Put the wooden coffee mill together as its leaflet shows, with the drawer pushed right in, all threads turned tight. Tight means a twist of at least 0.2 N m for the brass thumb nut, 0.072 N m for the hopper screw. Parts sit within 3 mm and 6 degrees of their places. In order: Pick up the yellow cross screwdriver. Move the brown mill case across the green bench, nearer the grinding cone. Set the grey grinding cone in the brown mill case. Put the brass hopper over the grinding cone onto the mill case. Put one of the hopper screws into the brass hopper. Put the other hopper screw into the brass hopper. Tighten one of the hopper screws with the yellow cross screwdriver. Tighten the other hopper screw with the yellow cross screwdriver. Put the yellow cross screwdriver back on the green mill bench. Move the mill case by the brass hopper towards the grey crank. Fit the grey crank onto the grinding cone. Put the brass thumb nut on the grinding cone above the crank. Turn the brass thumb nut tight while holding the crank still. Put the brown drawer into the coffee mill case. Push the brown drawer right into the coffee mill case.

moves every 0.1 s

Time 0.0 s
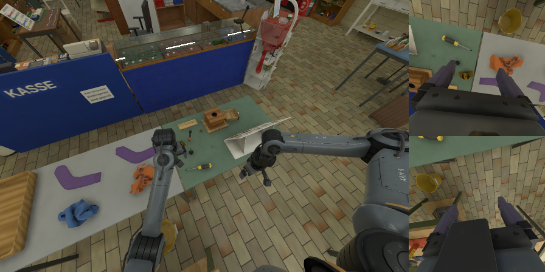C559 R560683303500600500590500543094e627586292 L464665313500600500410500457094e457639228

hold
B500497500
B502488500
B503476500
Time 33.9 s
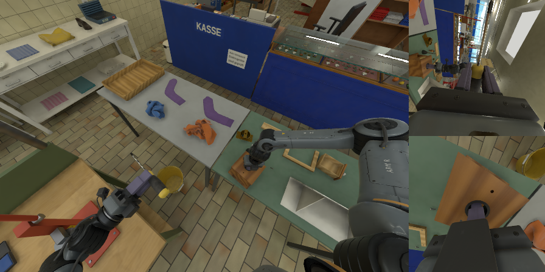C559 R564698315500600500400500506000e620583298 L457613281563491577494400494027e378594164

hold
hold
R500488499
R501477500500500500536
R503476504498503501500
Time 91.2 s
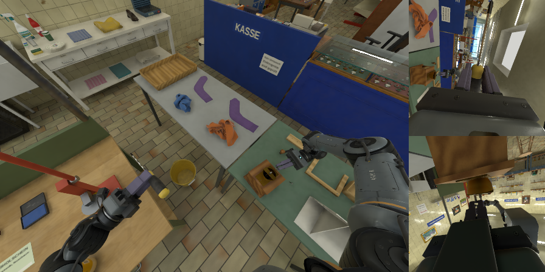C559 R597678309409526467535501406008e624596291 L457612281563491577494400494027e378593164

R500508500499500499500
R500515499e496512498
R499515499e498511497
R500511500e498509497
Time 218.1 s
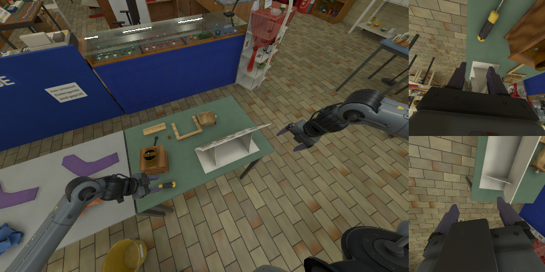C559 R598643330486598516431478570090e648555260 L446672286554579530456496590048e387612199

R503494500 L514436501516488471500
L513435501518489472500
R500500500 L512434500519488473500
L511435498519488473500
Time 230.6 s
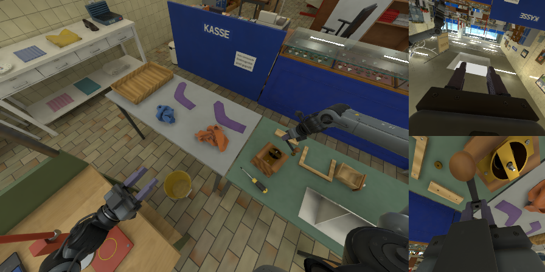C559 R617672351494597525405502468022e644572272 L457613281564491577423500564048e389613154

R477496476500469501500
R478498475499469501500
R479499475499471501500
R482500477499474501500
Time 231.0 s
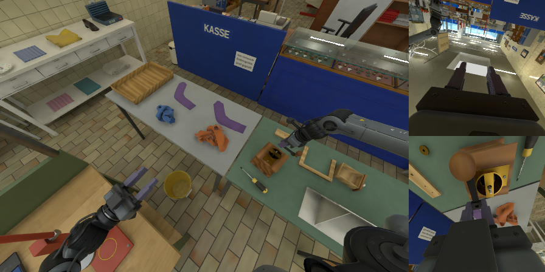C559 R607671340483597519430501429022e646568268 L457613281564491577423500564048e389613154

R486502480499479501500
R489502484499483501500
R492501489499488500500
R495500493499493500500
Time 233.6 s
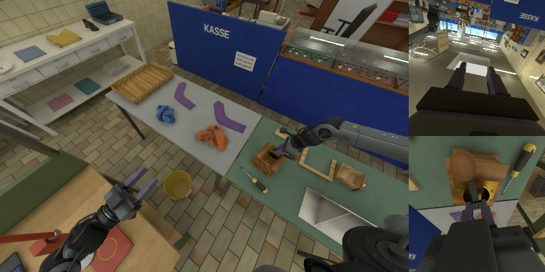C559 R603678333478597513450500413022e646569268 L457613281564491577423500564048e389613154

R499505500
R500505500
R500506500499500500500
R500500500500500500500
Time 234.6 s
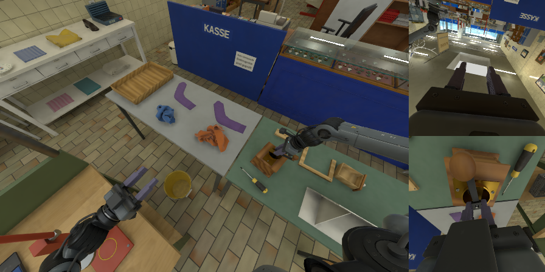C559 R603679333477597513450500413022e646569269 L457613281564491577423500564048e389613154

hold
R500501501
R501503500500501500500
R501503500500509500500
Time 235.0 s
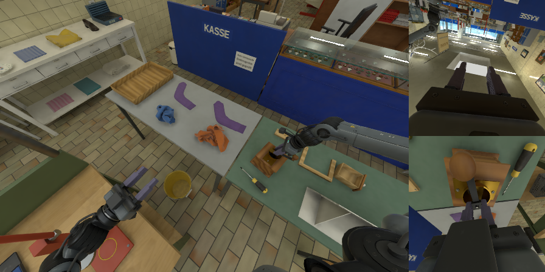C559 R603679333478597513449500414022e645570269 L457613281564491577423500564048e389613154

R501502500499518500500
R501502500500525499500
R501502500500529499500
R501501500500530500500
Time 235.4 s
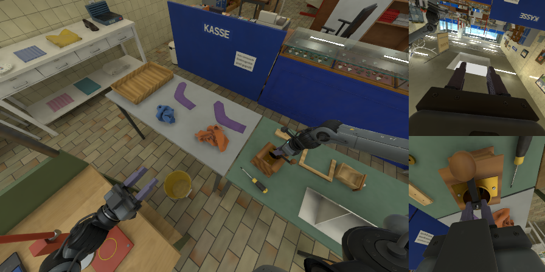C559 R603680333484597519422500437022e646569268 L457613281564491577423500564048e389613154

R501500501500530500500
R501500500500530499500
R501500500500530499500
R501500500500529500500
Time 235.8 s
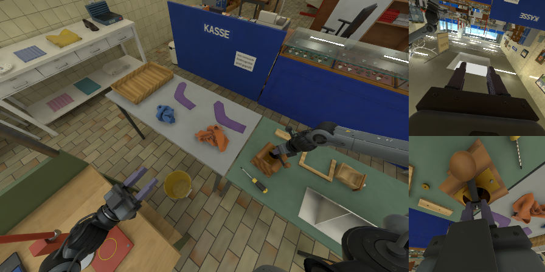C559 R603680334495597525402500479022e646570269 L457613281564491577423500564048e389613154

R501500500500530500500
R501500500500530500500
R501500500500530500500
R501500500500528500500
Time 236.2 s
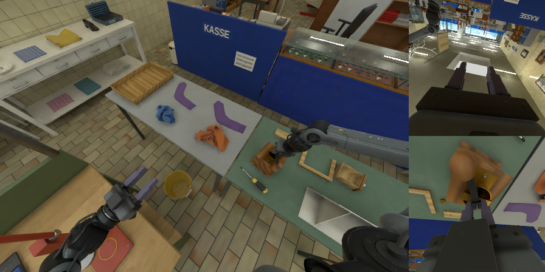C559 R603680333506597525403500525022e644573272 L457613281564491577423500564048e389613154

R501500500500526499500
R501500500499522499500
R500500501499518500500
R500500500500510500500
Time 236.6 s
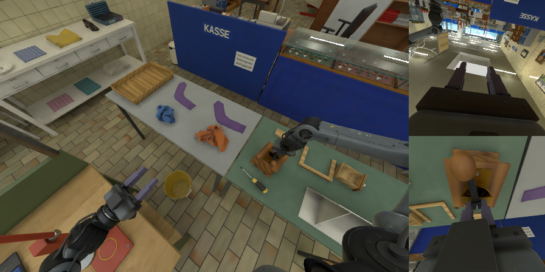C559 R604680333515597520417501556022e642577276 L457613281564491577423500564048e389613154

hold
R501500500
hold
hold
R501502500500501501500
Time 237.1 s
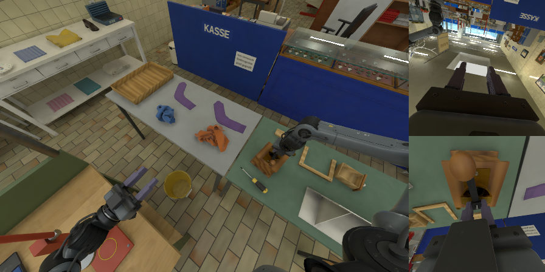C559 R604680333515597521418501558022e641577276 L457613281564491577423500564048e389613154

R501504501
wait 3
R501500501500500500513
hold
hold
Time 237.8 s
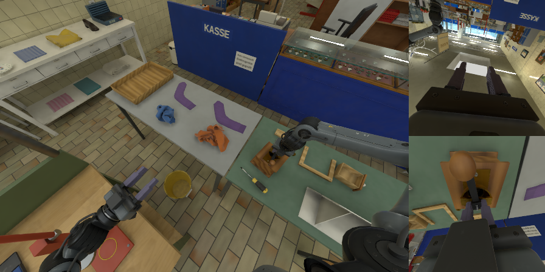C559 R604681334514597520419500559022e641577276 L457613281564491577423500564048e389613155

hold
hold
R500500500
hold
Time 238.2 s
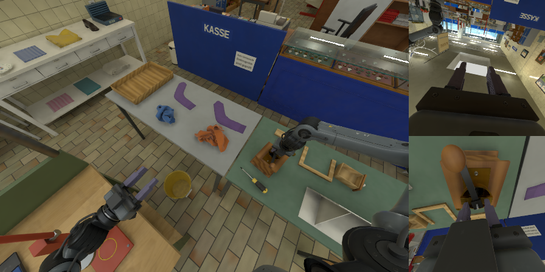C559 R604681334514597520419500559035e641577276 L457613281564491577423500564048e389613154

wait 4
R499500500
hold
hold
hold
R499490499
R499481498500500500509
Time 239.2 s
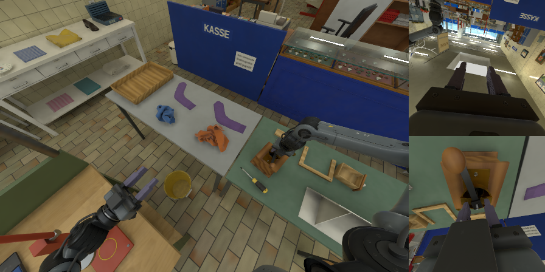C559 R604681334514597520419500559035e642577276 L457613281564491577423500564048e389613154

R505482502499503501500
R513490508496506502500
R525504518492509503500
R535517525489509504500
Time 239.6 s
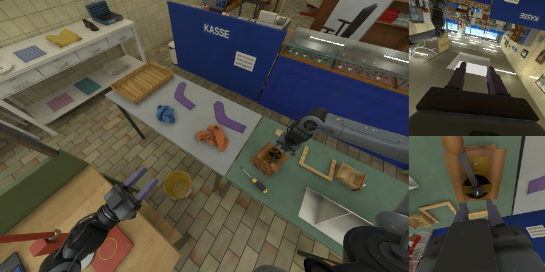C559 R607675336513598515423500564044e641576276 L457613281564491577423500564048e389613154

R538524525489504503500
R538526523489499502500e479521524
R539529519490491501500
R541531516492484501500
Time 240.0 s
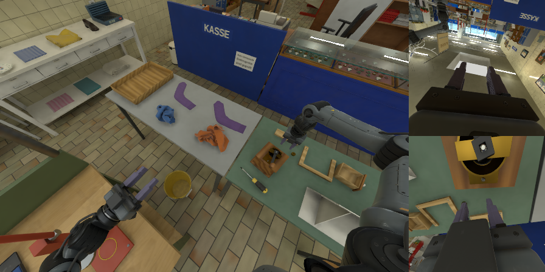C559 R626687348509600496423510563044e632586286 L457613281564491577423500564048e389613154

R544532508495479501500e477518521
R545529503499477502500
R542521499502480504500
R535515495504485505500
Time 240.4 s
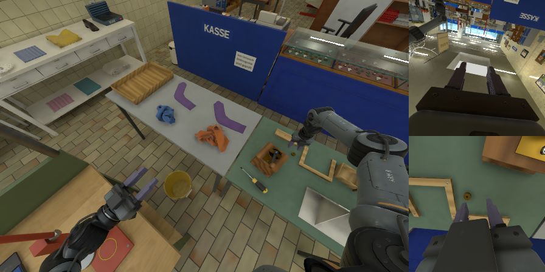C559 R645699350506600494407508536044e624593292 L457613281564491577423500564048e389613154

R526510494505490505500
R518506495504494504500
R509502498502497502500
R503500500
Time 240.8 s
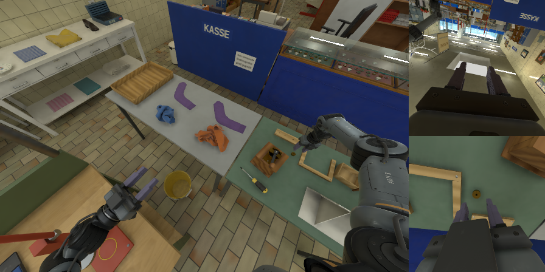C559 R653702348500600500403500526044e626594290 L457613281564491577423500564048e389613154

hold
hold
hold
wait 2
R500513499
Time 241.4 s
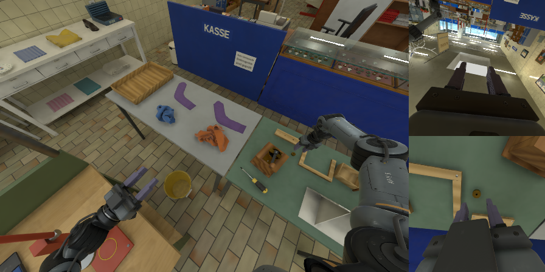C559 R654703348500600500403500526044e626594290 L457613281564491577423500564048e389613154

R500526499
R498530498500500501500
R500527499
R501521501
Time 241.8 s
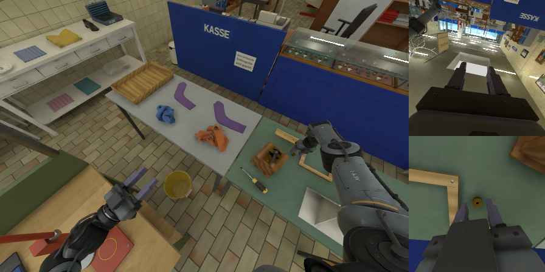C559 R654715347499600500403499526044e614607294 L457613281564491577423500564048e389613154

R500516502
R502513501
R501511500
R500507500
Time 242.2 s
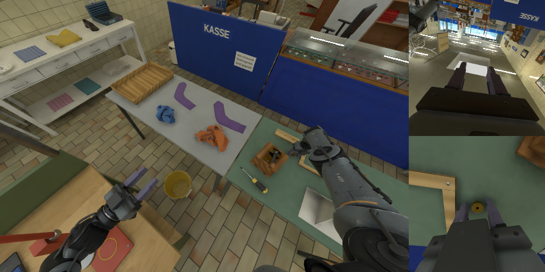C559 R654720348500600500403500526044e609614293 L457613281564491577423500564048e389613154

hold
hold
R500499500500499500460
R500500500500499500460
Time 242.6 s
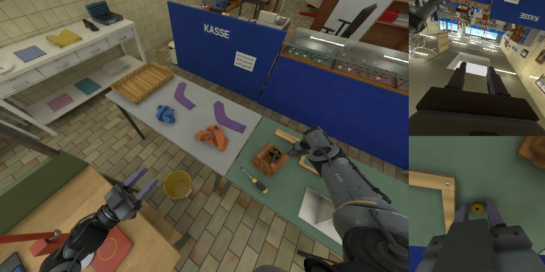C559 R654721348500600500403500525044e609614293 L457613281564491577423500564048e389613154

R500500500500500500460
hold
hold
R500500500500500500466
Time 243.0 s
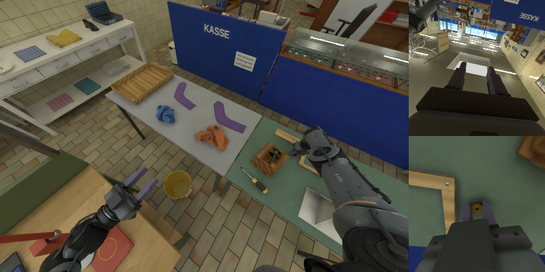C559 R654721348500600500403500525026e609614293 L457613281564491577423500564048e389613154

hold
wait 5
R501488500e516479503
R500474500e532461501
R501462502e539455494
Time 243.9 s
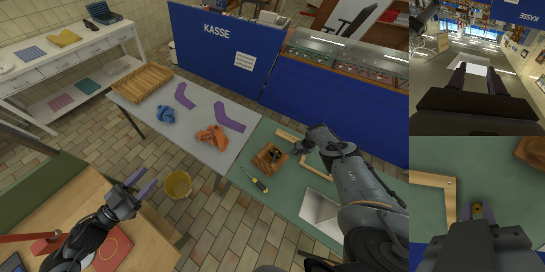C559 R654717348500600500403500525026e616605293 L456613281564491577423500564048e389613155

R499459500e536459489
R499463499e526468488
R499469500e518475490
R500478500500500500500
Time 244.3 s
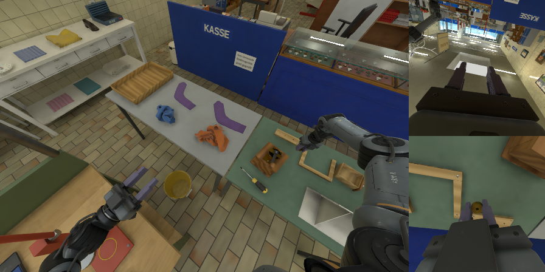C559 R654699348500600500403500525026e629590288 L457613281564491577423500564048e389613154

R500485500
R500493500
R500498500
hold
hold
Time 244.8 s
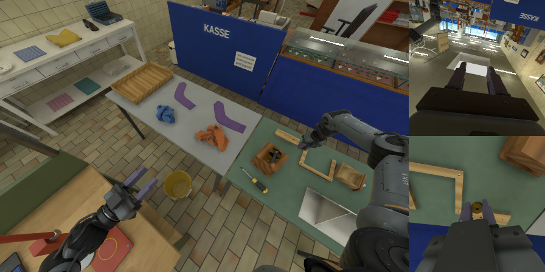C559 R654695348500600500403500525026e631587287 L457613281564491577423500564048e389613154

R500500500 B499499496
B495496484
B490491468
B484487454
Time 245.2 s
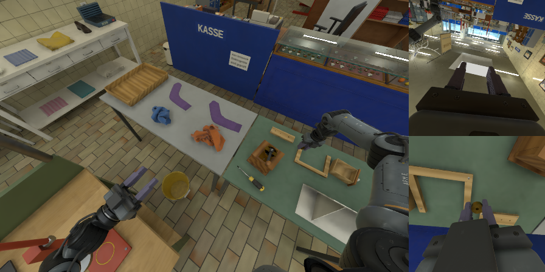C559 R653696348500600500403500525026e631587287 L456613281564491577423500564048e389613155

B480486443
B478485436
B477483434
B479483436
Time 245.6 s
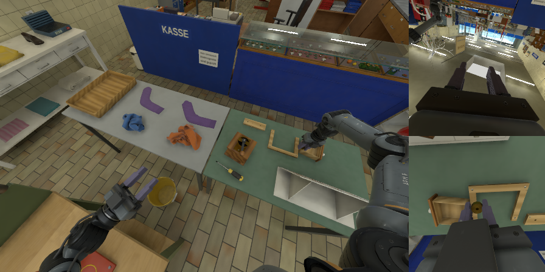C559 R654695348500600500403500525026e631587287 L457613281564491577423500564048e389613155

B482485443
B485488454
B489492469
B495496485
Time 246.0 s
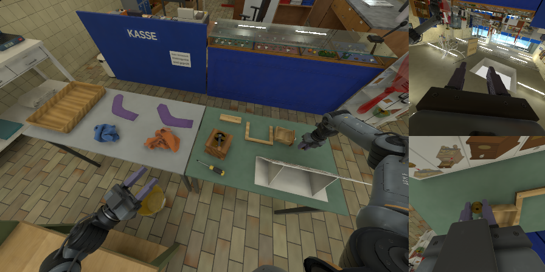C559 R654695348500600500403500525026e631587287 L457613281564491577423500564048e389613155

hold
hold
hold
hold
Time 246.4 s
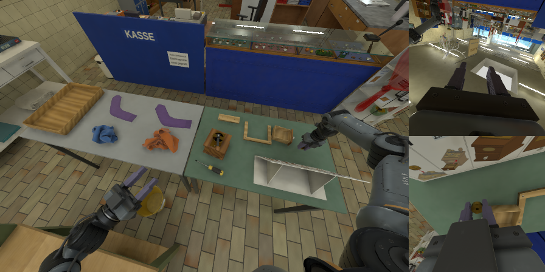C559 R653695348500600500403500525026e631587287 L457613281564491577423500564048e389613154

hold
hold
R486498502500493500500 L508509511492497501460
R471495503501485499500 L517520523484494502460
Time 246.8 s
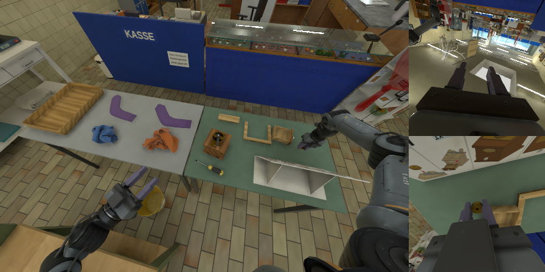C559 R651695348500600500402500521026e632587287 L458614283562496578422503562048e389615156

R458492507502479499500 L524528533478491504460
R449491507501474500500 L529535539474489506500
R442490508501472499500 L532537542474487510461
R442490508501472499500 L533536543478487514500
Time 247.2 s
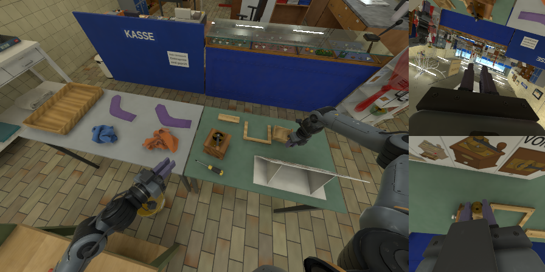C559 R629691350501600503401502483026e634583286 L470629300548530583412516545011e397629181

R442490507501472499500 L533534541484487517500
R442490507501473499500 L534533539490489519500e540513565
R442491507501474499500 L536534537497492518500e534505552
R441491507500474499500 L536536535502495515500e526498541
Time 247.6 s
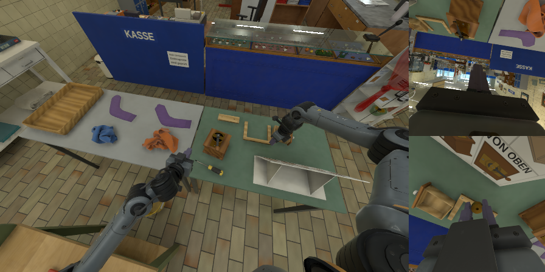C559 R603687353501600505417504444026e629583290 L486644318524552582404497529000e412635209

R441490506500474498500 L535539529504499507500e521497530
R441490507500474498500 L532538524506501499500
R442491506499474499500 L526533518506502494500
R442490506499474499500 L521527513504503492500
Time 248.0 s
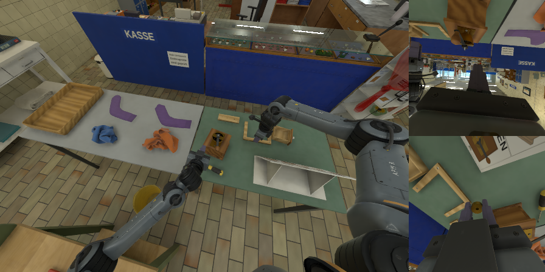C559 R580683356502600506442506419026e618585299 L499658328522548585405492529000e422635220

R441490506499474499500e465499522 L514520509502503493500
R441490506499474499500e461497522 L509513506502501494500
R442489506499475499500e459497520 L503507503501500497500
R442489505498475500500e455497519
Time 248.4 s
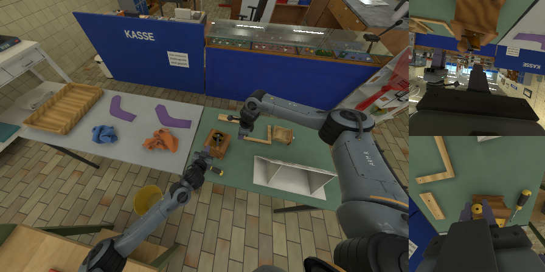C559 R554679358501600505479505402026e601584309 L505666332528542586405500532000e427638220

R445490504498475500500
R450491504498477500500 L499500500
R459493502498481500500e461490510
R467494502498485500500e466485507
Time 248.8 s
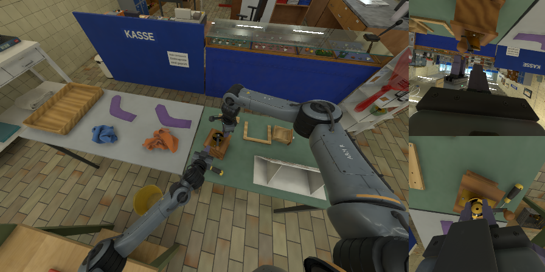C559 R529674360500600502519501402026e582581314 L505666332528542586405500532000e427637220

R477495502499489500500e474488505
R485496501499493500500e483491502
R493498500
hold
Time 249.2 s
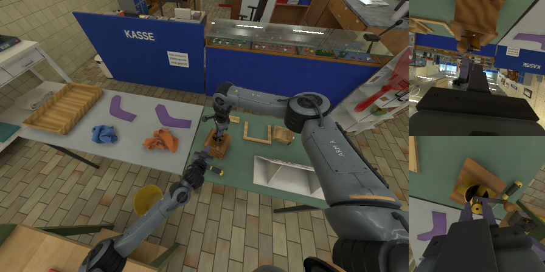C559 R521672360500600500530500405026e573577316 L505666332528542586405500532000e427637220

hold
hold
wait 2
R500507500 L502508506
R500513501 L503516511
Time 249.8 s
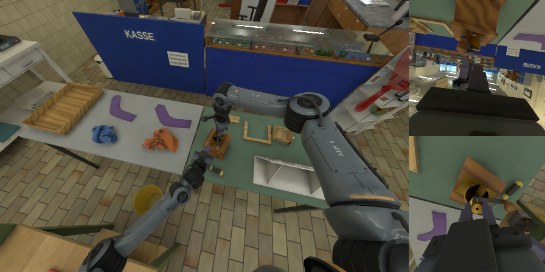C559 R521673360500600500530500405026e573578316 L505667333529542586405500532000e428638221

R500509501 L504517512500500499500
L504515513
L504511514
R500500500 L505508513
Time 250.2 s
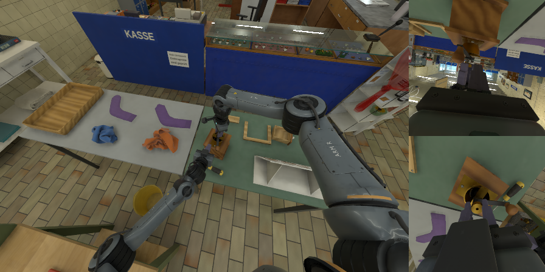C559 R521676360500600500530500405026e572579316 L507674339529542586405500532000e433638224

L505506512
L503505510
L502502505
hold
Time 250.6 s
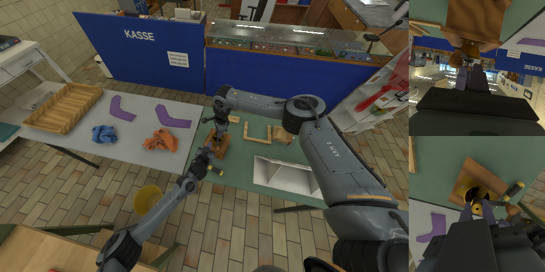C559 R521676360500600500530500405026e572579315 L509676343529542586405500532000e437637226

L500500500
hold
hold
R500502500
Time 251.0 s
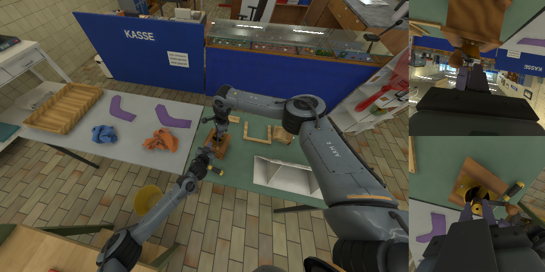C559 R521676360500600500530500405026e572579316 L509676343529542586405500532000e437637226

R500504500
R500506499
R500506500
R500504500
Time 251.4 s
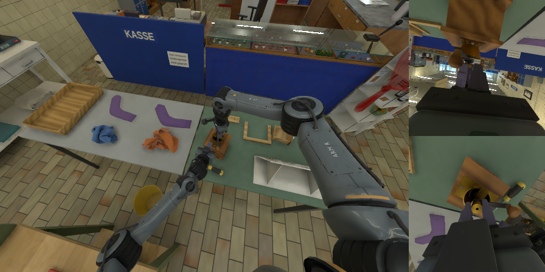C559 R521678360500600500530500405026e571580315 L509676343529542586405500532000e437637226

hold
hold
hold
R500501500500523500500
R499501500500547500500
